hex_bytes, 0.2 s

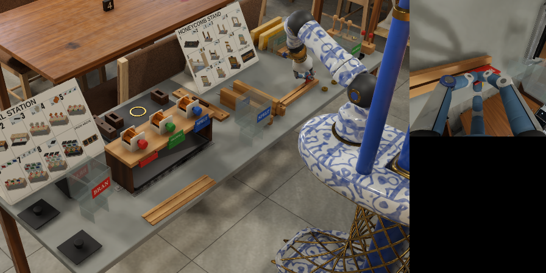R 475 1278 2069, 36 85 39, 86 -46 20, 0, tips 0 -7 145, 5 2 145, -10 5 146. Base. Camera 1342, 1 62 79, 100 -1 0

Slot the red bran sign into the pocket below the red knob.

85D89E5FB800800800D91800800800800800800800800800800800800
